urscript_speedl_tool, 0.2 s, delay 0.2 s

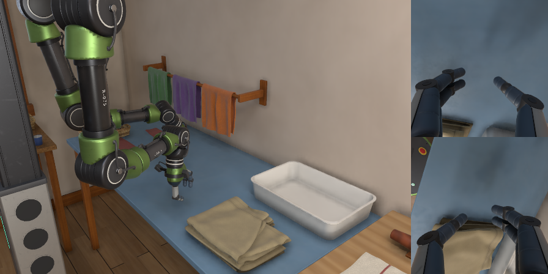R -95 685 1162, 18 88 44, 34 -47 81, 43, tips 0 -31 145, 12 30 147, -12 29 147. L -135 683 1464, -1 100 1, 63 0 78, 50, tips 0 34 145, 12 -33 147, -12 -33 146. Base. Camera 811, -1 38 93, 100 3 0

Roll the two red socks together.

speedl(in_tool([0.000, 0.000, 0.000, 0.00, 0.00, 0.00]), a=5) # right
rq_move(168) # right
set_thumb([0.000, 0.000, 0.000]) # right
set_index([0.000, 0.000, 0.000]) # right
set_middle([0.000, 0.000, 0.000]) # right
speedl(in_tool([0.000, 0.000, 0.000, 0.00, 0.00, 0.00]), a=5) # left
rq_move(153) # left
set_thumb([0.000, 0.000, 0.000]) # left
set_index([0.000, 0.000, 0.000]) # left
set_middle([0.000, 0.000, 0.000]) # left
set_base([0.045, 0.188, 0.00])
